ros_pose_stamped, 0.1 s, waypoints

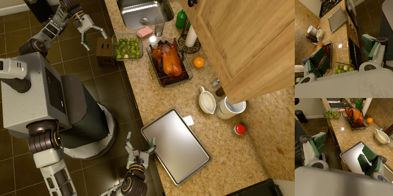R 465 -375 272, 34 78 -53, 86 -48 -15, 100. L 390 189 290, 32 -74 -58, -93 -15 -33, 101. Camera 438 -481 1134, 13 32 -94, 95 -30 3
right_pose: {position: {x: 0.4654, y: -0.3748, z: 0.2722}, orientation: {x: -0.771, y: -0.411, z: -0.383, w: 0.300}}
right_gripper: {position: 0.1000}
left_pose: {position: {x: 0.3903, y: 0.1890, z: 0.2899}, orientation: {x: 0.628, y: -0.631, z: 0.425, w: 0.167}}
left_gripper: {position: 0.1008}

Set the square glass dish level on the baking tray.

right_pose: {position: {x: 0.4800, y: -0.3061, z: 0.2522}, orientation: {x: -0.776, y: -0.372, z: -0.380, w: 0.341}}
right_gripper: {position: 0.0884}
left_pose: {position: {x: 0.4158, y: 0.2241, z: 0.2746}, orientation: {x: 0.685, y: -0.585, z: 0.397, w: 0.178}}
left_gripper: {position: 0.0883}
